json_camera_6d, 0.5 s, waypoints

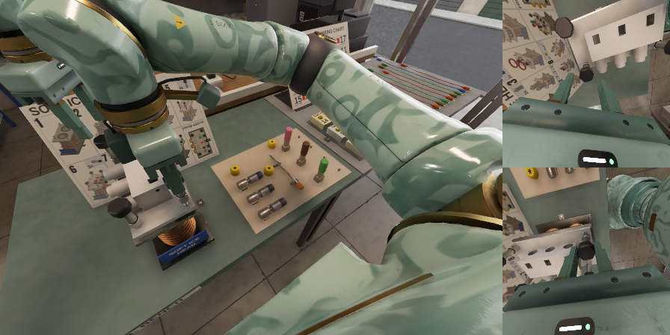R -131 19 322, 0 65 76, 57 63 -53, 30. L -309 -85 370, 0 64 77, 4 77 -64, 46. Base. Camera 517, 0 -65 -76
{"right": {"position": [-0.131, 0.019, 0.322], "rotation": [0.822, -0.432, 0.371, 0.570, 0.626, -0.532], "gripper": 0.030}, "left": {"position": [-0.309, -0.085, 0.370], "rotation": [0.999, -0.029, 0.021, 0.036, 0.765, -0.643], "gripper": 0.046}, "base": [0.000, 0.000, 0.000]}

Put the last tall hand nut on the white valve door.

{"right": {"position": [-0.131, 0.028, 0.333], "rotation": [0.821, -0.432, 0.372, 0.570, 0.626, -0.532], "gripper": 0.000}, "left": {"position": [-0.309, -0.085, 0.370], "rotation": [0.999, -0.029, 0.021, 0.035, 0.765, -0.643], "gripper": 0.046}, "base": [0.000, 0.000, 0.000]}
